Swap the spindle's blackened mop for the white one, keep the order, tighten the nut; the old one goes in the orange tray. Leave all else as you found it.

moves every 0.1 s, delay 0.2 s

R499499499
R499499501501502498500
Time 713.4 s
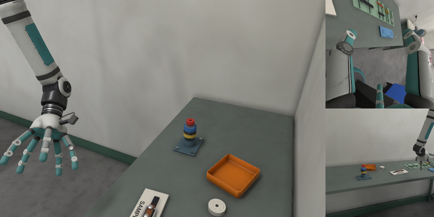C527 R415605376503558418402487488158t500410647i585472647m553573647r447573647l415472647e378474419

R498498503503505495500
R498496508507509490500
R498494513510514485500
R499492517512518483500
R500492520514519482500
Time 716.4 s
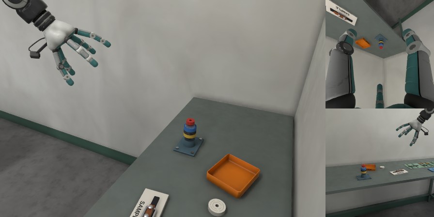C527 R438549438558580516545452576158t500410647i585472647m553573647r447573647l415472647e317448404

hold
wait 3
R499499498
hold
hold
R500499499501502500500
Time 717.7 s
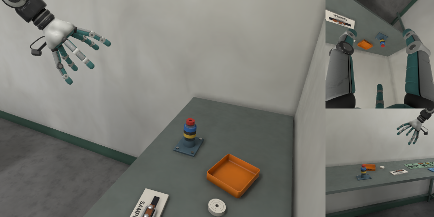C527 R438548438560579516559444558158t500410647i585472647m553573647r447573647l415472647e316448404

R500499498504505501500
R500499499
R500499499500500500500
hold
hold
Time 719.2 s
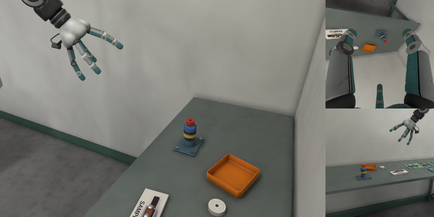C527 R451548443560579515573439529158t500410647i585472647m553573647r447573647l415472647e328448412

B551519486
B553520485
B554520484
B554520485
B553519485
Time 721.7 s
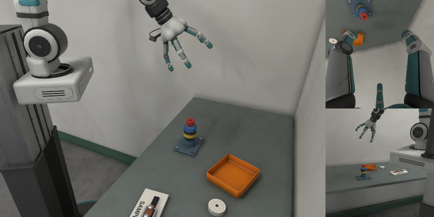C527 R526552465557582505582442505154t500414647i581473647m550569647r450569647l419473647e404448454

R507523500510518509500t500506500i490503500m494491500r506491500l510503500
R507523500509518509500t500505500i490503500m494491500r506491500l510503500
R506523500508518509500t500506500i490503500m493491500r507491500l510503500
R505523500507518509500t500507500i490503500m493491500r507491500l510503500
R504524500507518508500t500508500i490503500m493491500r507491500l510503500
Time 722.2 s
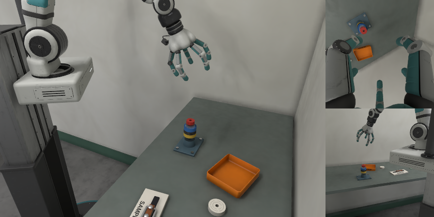C527 R531565466544590504586459468124t500427647i566478647m541556647r459556647l434478647e420450456

R503524500507518508500t500508500i489503500m493491500r507491500l511503500
R503524500506519508500t500508500i489504500m493491500r507491500l511504500
R502525500505519508500t500509500i489504500m493491500r507491500l511504500
R501525500504519508500t500509500i489504500m493490500r507490500l511504500
R500525500504519508500t500509500i489504500m493490500r507490500l511504500
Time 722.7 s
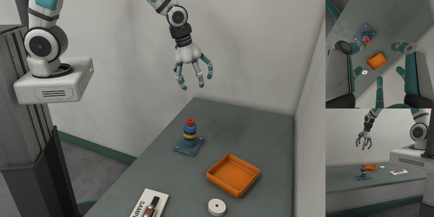C527 R533578467530595503574479436095t500439647i551483647m531543647r469543647l449483647e435455457

R500526500504519508500t500509500i488504500m493490500r507490500l512504500
R500526499503519508500t500510500i494502500m497495500r503495500l506502500
R499526499502519508500t500511500i494502500m497495500r503495500l506502500
R498527499502519508500t500512499i496501499l504501499
R497528500501520508500t500506499i498501499m498498499r502498499l502501499
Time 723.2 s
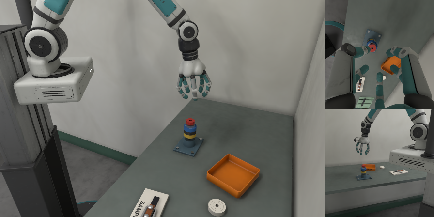C527 R533593467516599502548494412064t500453647i536489647m521530647r478530647l464488647e448462458

R496526499500519507500t500507498i487504496m493490496r507490496l513504496
R496521499500515506500t500501500i499500500m499500500r501500500l501500500
R497515499500511504500t500503501
R498507499500506502500t500506499i494502498m496495498r504495498l506502498
Rt500500501i502499501m502502501r498502501l498499501
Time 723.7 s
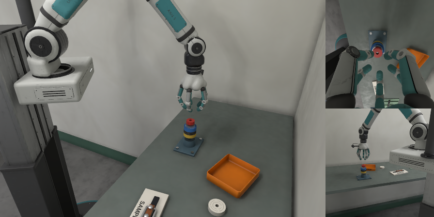C527 R532608467502600500515500401045t500465646i527491645m517523645r483523645l473491645e460472460

Rt500501500i499500500m500500499r500500499l501500500
R499499499t500499501i505498502m504505502r496505502l495498502
R499500499m502503501r498503501
R498506500
R497513500
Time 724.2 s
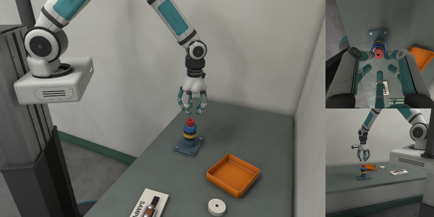C527 R532610467500600500510500401047t500467647i529490646m518525646r482525646l471490646e462473460

R497519500i501500500l499500500
R497522500
R497520500
R498517500t500502500i498501500m499498500r501498500l502501500
R499514499501500499500t500506500i494502500m497495500r503495500l506502500
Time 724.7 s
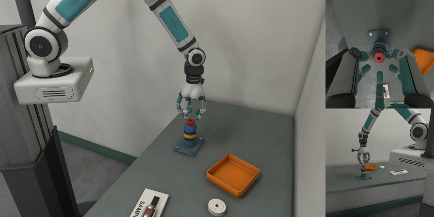C527 R531618467500600500510500401050t500467647i532490647m519527647r481527647l468490647e465477461

R499511499t500509500i491503500m495493500r505493500l509503500
R498506499t500511500i489503500m493491500r507491500l511503500
Rt500506499i494502499m496495499r504495499l506502499
Rt500507496i489503494m493491494r507491494l510503494
Rt500517490i476507485m486480485r514481485l523507485
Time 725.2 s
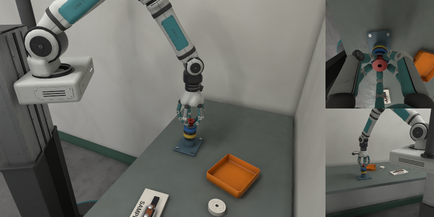C527 R530625468500600501510501401035t500475647i524492647m515521647r485521647l476492647e469481461

Rt500519489i474508483m485478483r515479484l525508484
Rt500519489
R499496498t500521488i472509481m484477482r516478483l527509482
Rt500523486i469510478m482474479r518475479l529509479
Rt500524485i467510476m481473477r518474478l531510478
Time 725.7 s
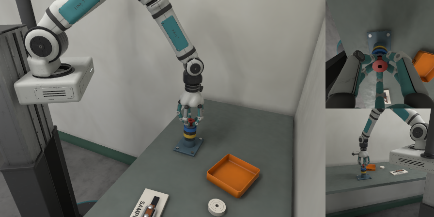C527 R530625468500600501510501400029t500477646i522493646m513518645r487518645l479493645e469481461

hold
Rl530509478
hold
R499495498499498500500
R499495498499494500500
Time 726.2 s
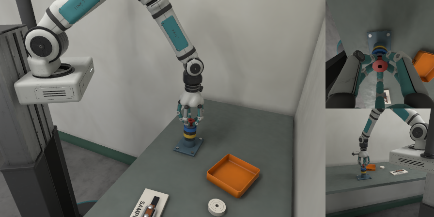C527 R530625468500600501510501400028t500477645i522492645m514518645r488518645l479494645e469481461

R499496498500490500500
R499495498500486500500
R499495498500483500500
R499496498500481500500i468512476m480475478r516474479l530508479
R499495498500478500500
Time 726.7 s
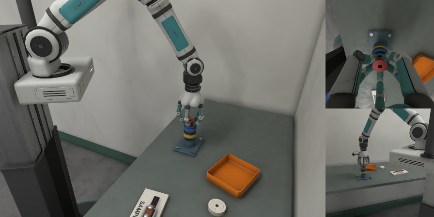C527 R530625468500600500520500402028t500477645i522492645m514518645r488518645l479494645e469481461

R499495498500474500500
R499496498500469499500
R499496498500463499500
R499495498499456500500
R499495498499451500500
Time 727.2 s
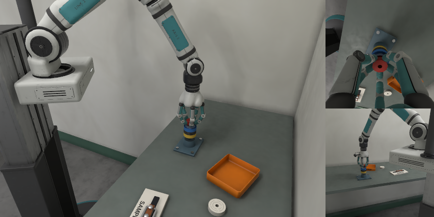C527 R530625468500600501563500422028t500477645i522493645m513518645r488518645l479493645e469481461

R499495498500447500500
R499495498500446500500
R499495498500446499500i467510476m480473477l531507479
R498495498500446499500
R498495498500446500500
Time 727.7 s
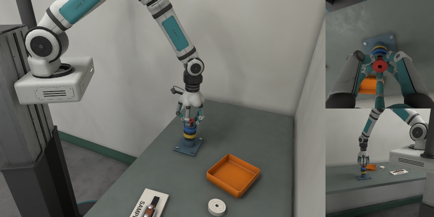C527 R531625468500600500600500502028t500478645i522493645m513518645r488518645l479493645e469481461

R498495498499446500500
R498495498500446499500
R498495498500446500500
R498495498500446500500
R498495498500446500500
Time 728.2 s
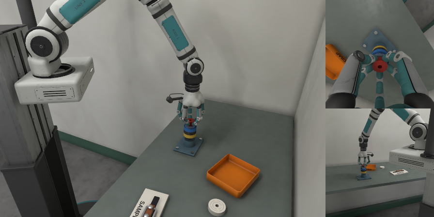C527 R531625468500600500553499585028t500478645i522494645m513519645r487518645l479493645e469481461

R498495498500446499500m482472477r519474478l531508477
R498495498500446499500
R498495498500446500500
R499495498499446500500
R498495498500446500500
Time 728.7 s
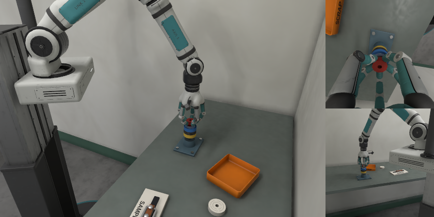C527 R531625468501600501457500590028t500478645i521494645m512518645r486518645l479493645e468481461

R498495498500446500500
R499495498500458500500
R499495498500479500500
hold
hold
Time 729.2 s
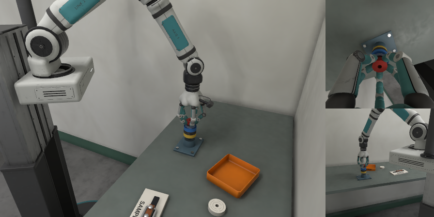C527 R531625468500600500402500519028t500478645i521493645m513518645r487518645l479493645e469481461

R499499499
hold
hold
hold
R499499499
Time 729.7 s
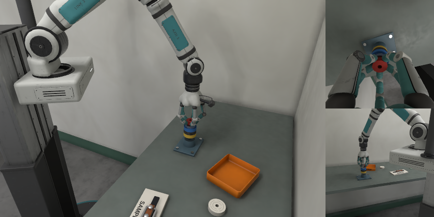C527 R531625468500600500401500514028t500478645i521493645m513518645r487518645l479493645e469481461

Ri468509476m483473478r518474479l531508478
hold
hold
Rt500523486i469509478m483474479r517475480l530508480
R499497498500502500500t500511494i484505491m491486492r509487492l516504492
R498495497500504500500t500499500i499500500m499500500r500499500l501500500
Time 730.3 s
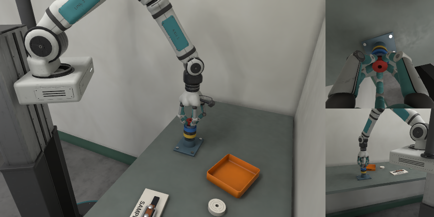C527 R531625468500600500401500514028t500478645i521493645m513518645r487518645l479493645e469481461

R498495498500509500500i501500500m500501500r499500500l500499500
R499496499500516500500
R499498499500531500500t500500499i501501499m500501499r500500499l501500499
R499499499500545500500t500499500m501501500r500501500l500500499
R499499499500551500500t500495500i506499500m504505500r497505500l495498499
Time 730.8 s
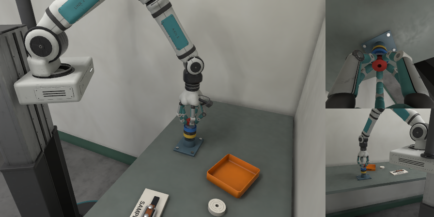C527 R530624468500600500406500534032t500475646i523492646m514519646r486519646l477492646e468481461

R499499499500553500500t500491501i508498501m505506501r494508501l492497500
R499499499501553500500i508498501m504506501r494507500l491496500
R499499499501553500500t500496501i505498501m503504501r496504501l495498501
R499499499500553500500r499501500
R499499499500553500500
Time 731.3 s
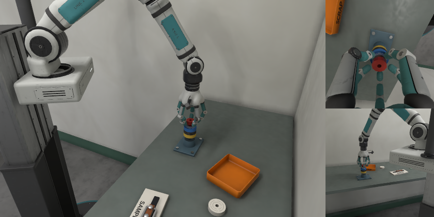C527 R530624468500600501474499597049t500467646i531490646m518525646r481527646l469490646e468481461

R500499499500552500500
R500499499500552500500
R499499499500553500500
R499499499500553500500
R499499499501553500500
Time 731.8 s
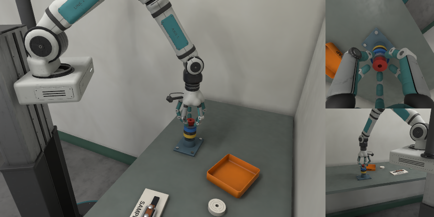C527 R531624468500600500559500581050t500467647i532490646m519526646r480527646l468489646e468481461

R499499499501553500500
R499499499500553500500
R499499499500552500500
R499499499501552500500
R499499499501553500500
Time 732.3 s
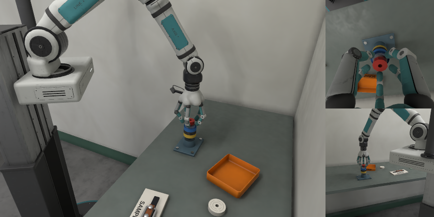C527 R530624468500600500599500485050t500467647i532490646m519526647r480527646l468489646e468480461

R499499499500553500500
R499499499500553500500
R499499499500553500500
R499499499500553500500
R499499499501552500500
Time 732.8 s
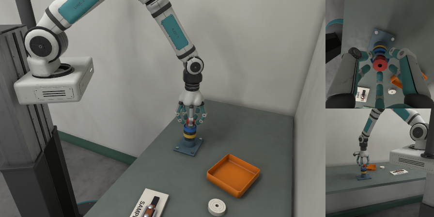C527 R530624468500600500550500413050t500467647i532490646m519526647r480527646l468489646e468480461

R499499499501552500500
R499499499500553500500
R499499499500553500500
R499500500500552500500t500501500
R499499499500545500500t500505500i496501500m498497500r502497500l503501500
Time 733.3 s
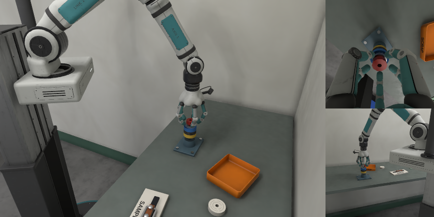C527 R530624468500600500446500416050t500467647i532490646m519526647r480527646l468489646e468480461

R499499499500535500500t500508500i493502500m495494500r504494500l507502500
R499499499500523500500t500510500i490503500m494491500r506492500l510503500
R499499499500512500500t500511500i489504500m493490500r507491500l511504500
R499499499500503500500t500506500i493502500m497496500r506492500l510503500
R499499499500497500500t500499499i498501500m499500500r501498500l502501500
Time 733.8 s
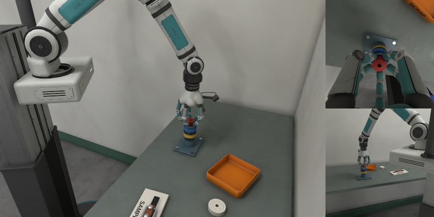C527 R530624468500600500406500466035t500475647i525492647m515520647r484521646l475492647e468481461

R498500499500493500500t500510495i489503494m492490493r506491494l510503494
R499500499500488500500t500520489i476507485m485479484r514481485l522508485
R499500499500480500500t500528483i466511475m479471475r520473476l533511476
R499499499500471500500t500528482i466511474m479470474r521472475l534511475
R498498499500461500500
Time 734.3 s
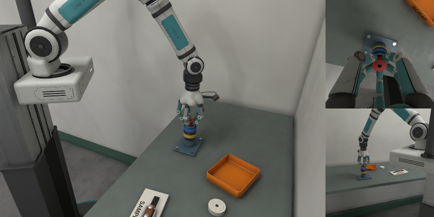C527 R531624468500600500411500455029t500477647i521493646m513518646r487518646l478493646e468481461

R498498499500453500500
R499498499500448500500
R499498499500447500500t500527483
R499498499500447500500
R499498499500447500500
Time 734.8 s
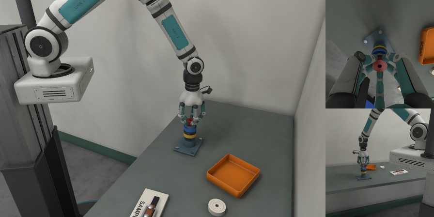C527 R531624468500600500472500404028t500478646i521493646m513518646r488518646l479494646e468481461

R499497499500447500500
R499497499500447500500
R499497499500447500500
R499497499500447500500
R499497499500447500500
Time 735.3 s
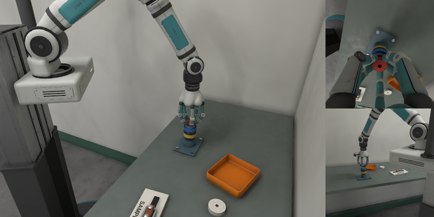C527 R531624468500600500557500418028t500478646i521493646m513518646r488518646l479494646e468481461

R499497499500447500500
R499497499500447500500
R499497499500447500500
R498497499500447499500
R498497499500447499500
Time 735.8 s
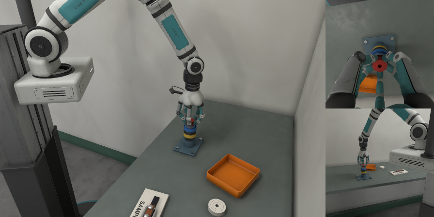C527 R531624468500600500599500513028t500478646i521493646m513518646r488518646l479494646e468481461

R499497499500447500500
R499497499500447500500
R499496499500447500500
R499496499500447499500
R498496499500447499500r519471475l533509476
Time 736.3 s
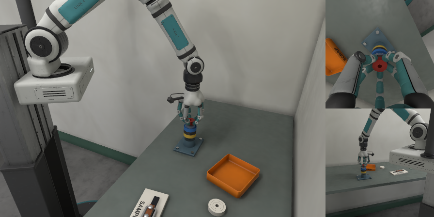C527 R531624468500600501543499590028t500478646i521493646m513518646r487518646l479494646e468480461

R498496499500447499500
R499496499500447500500
R499496499500447500500
R499496499500447499500
R499496499500447499500
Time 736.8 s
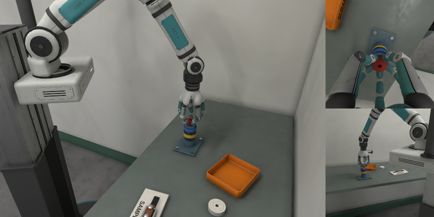C527 R531624468500600500456500590028t500478646i521494646m513518646r487518646l479493646e468480461

R499496499500447500500
R499496499500457500500
R498496499500478500500
hold
R498496499500499500500
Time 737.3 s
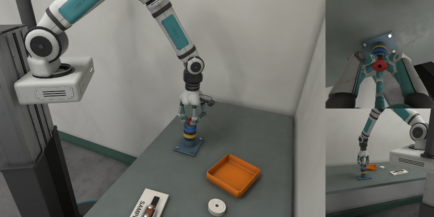C527 R531624468500600500401500515028t500478646i521494646m513518646r487518646l479493646e468480461

hold
hold
R499499499
hold
hold
hold
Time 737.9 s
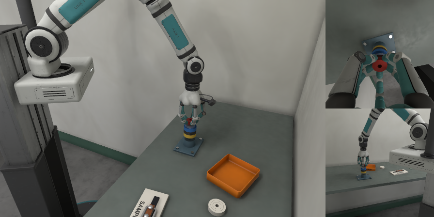C527 R531624468500600500401500512028t500478646i521494646m513518646r487518646l479493646e468480461

R498497499500502500500t500518490i476507485m486479485r514480485l523507486
R498496499500505500500t500504498i494502497m496494497r504495497l506502497
R498497499501510500500t500499500i500501500m500501500r499500500l500499500
R499498499501516500500i500501500r499500500
R499499499500531500500i500501500m500501500r499500500l500500499
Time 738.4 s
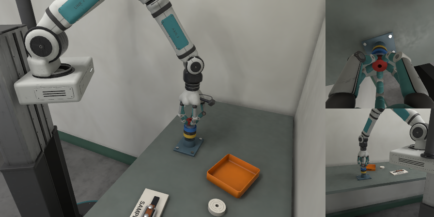C527 R531624468500600500401500516029t500477647i521493646m514518646r487518646l478493646e468480461

R499499499500545500500t500500499i500501499r500500499l500500499
R499500499500552500500t500497499i503500499m501503499r498502499l497499499
R499500499500553500500t500492499i508498499m504507499r495506499l493497500
R499499499500553500500t500489499i511497499m506510499r493509500l490496500
R499499499500553500500t500493501i508497501m505506501r495507501l493497501
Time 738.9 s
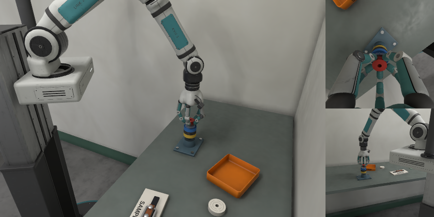C527 R531624468500600500424500564033t500475647i523492646m515519647r486520646l476493646e468480461

R499499499501553500500t500498501i503499501m502503501r498503501l497499501
R499499499501553500500
R499499499500553500500
R499499499500553500500
R499499499500553500500
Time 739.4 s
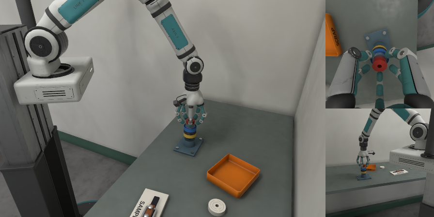C527 R530624468501600501522499597052t500466647i532490647m520528646r480528646l468489647e468480461

R499499499501553500500
R499499499501553500500
R499499499500553500500
R500499499500552500500
R499499499501552500500
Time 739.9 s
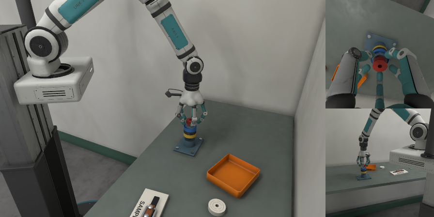C527 R530624468501600500590499543051t500467647i532490647m519528646r480527646l468489647e468480461

R499499499501553500500
R499499499500553500500
R499499499500553500500
R499499499501553500500
R499499499501553500500
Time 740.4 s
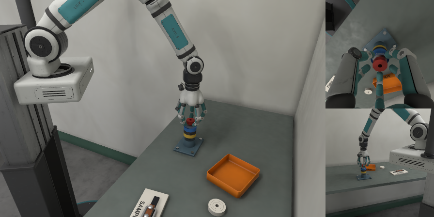C527 R530624468500600500580500440051t500467647i532490647m519528646r480527646l468489647e468480461

R499499499500553500500
R499499499500553500500
R499499499500553500500
R499499499500553500500
R499499500501552500500
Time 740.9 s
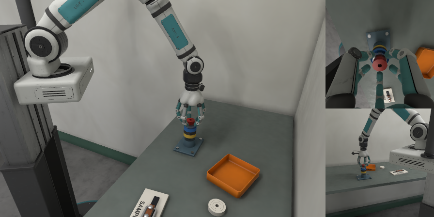C527 R530624468500600500493500400051t500467647i532490647m519528646r480527646l468489647e468480461

R499499500501552500500t500501500l501500500
R499499499500546500500t500505500i496501500m498497500r502497500l504502500
R499499498500535500500t500508500i493502500m496494500r504494500l507503500
R499499499500522500500t500510500i490503500m494491500r506492500l510503500
R499499499500511500500t500511500i489504500m493490500r507491500l511504500
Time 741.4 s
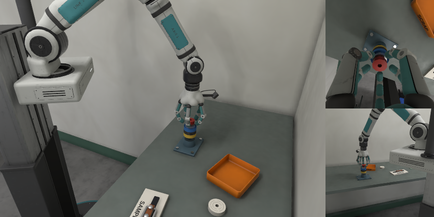C527 R530624468500600500415500448049t500468647i531490647m519527646r480527646l469490647e468480461

Rt500501500i495502500m496494500r506492500l505502500
R499499499500498500500i499500499m500499499r501498500l501500499
R498500499500493500500t500510495i488503494m493490494r506491494l513503493
R499500499500488500500t500522489i475508484m485480485r514481485l526508484
R499499499500480500500t500530482i464511474m479471475r521472475l535512474
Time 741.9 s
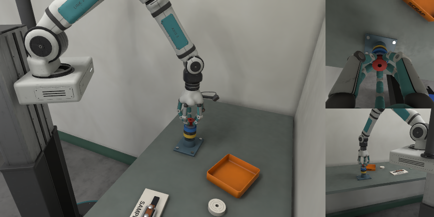C527 R530624468500600500406500466033t500474648i524492648m514520648r486519648l476492648e468480461

R499499499500471500500i464511473m479470474r521472475l535512473
R499498499500461500500i464509474l534512474
R498498499500453500500m482469475
R498498499500448500500i464507475r522473476l534513475
R498498499500447500500
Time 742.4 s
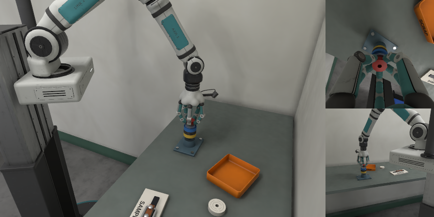C527 R531624468500600500431500428028t500478646i522495646m511519646r486517646l479492646e468480461

R498498499500447500500
R498498499500447500500
R498497499500447500500
R498497499500447500500
R498497499500447500500i464507475m482468475l534513475
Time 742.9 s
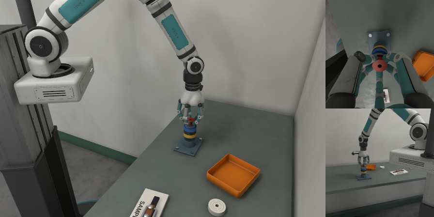C527 R531624468500600500512500401028t500478646i522494646m512519646r486518646l479493646e468480461

R498497499500447500500
R499497499500447500500
R499497499500447500500
R498497499500447499500
R498497499500447499500
